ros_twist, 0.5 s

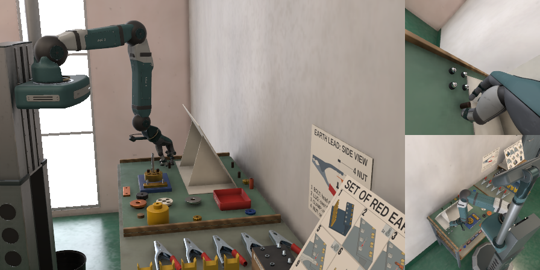R 423 318 41, 25 -9 -96, 51 86 5, 12, tips 15 28 125, 15 66 125, 7 43 74. Base. Camera 670 -1696 685, -5 97 -25, 100 5 -1

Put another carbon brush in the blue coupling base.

twist: {linear: {x: 0.001, y: -0.001, z: 0.000}, angular: {x: 0.00, y: 0.00, z: 0.00}}
gripper: {position: 0.000}
thumb: {thumb_x: 0.001, thumb_y: 0.019, thumb_z: 0.000}
index: {index_x: 0.003, index_y: -0.019, index_z: 0.000}
middle: {middle_x: 0.000, middle_y: 0.000, middle_z: 0.000}
cmd_vel: {linear: {x: 0.000, y: 0.000}, angular: {z: 0.000}}
